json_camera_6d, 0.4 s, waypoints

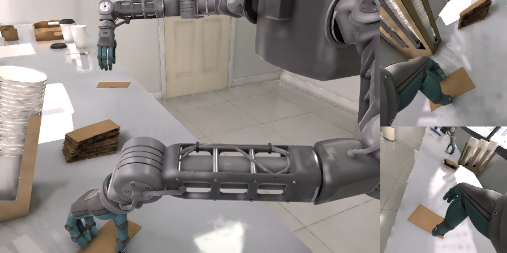R -326 -260 1348, 0 90 44, 2 44 -90, 85, tips 15 -3 125, 21 97 125, 4 97 125, -12 98 122. L -159 206 605, -2 89 46, 90 22 -38, 52, tips 15 -10 124, 21 -76 125, 4 -79 125, -12 -73 122. Base. Camera 472, 0 -89 -45
{"right": {"position": [-0.326, -0.260, 1.348], "rotation": [1.000, -0.008, 0.016, 0.018, 0.437, -0.899], "gripper": 0.085, "thumb": [0.015, -0.003, 0.125], "index": [0.021, 0.097, 0.125], "middle": [0.004, 0.097, 0.125], "ring": [-0.012, 0.098, 0.122]}, "left": {"position": [-0.159, 0.206, 0.605], "rotation": [0.437, -0.407, 0.802, 0.899, 0.220, -0.378], "gripper": 0.052, "thumb": [0.015, -0.010, 0.124], "index": [0.021, -0.076, 0.125], "middle": [0.004, -0.079, 0.125], "ring": [-0.012, -0.073, 0.122]}, "base": [0.000, 0.000, 0.000]}

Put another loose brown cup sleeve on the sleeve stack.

{"right": {"position": [-0.327, -0.246, 1.355], "rotation": [1.000, -0.008, 0.017, 0.018, 0.440, -0.898], "gripper": 0.085, "thumb": [0.015, -0.003, 0.125], "index": [0.021, 0.097, 0.125], "middle": [0.004, 0.097, 0.125], "ring": [-0.012, 0.098, 0.121]}, "left": {"position": [-0.158, 0.205, 0.605], "rotation": [0.440, -0.407, 0.800, 0.898, 0.225, -0.379], "gripper": 0.037, "thumb": [0.015, -0.021, 0.124], "index": [0.021, -0.071, 0.124], "middle": [0.004, -0.075, 0.125], "ring": [-0.012, -0.073, 0.122]}, "base": [0.000, 0.000, 0.000]}
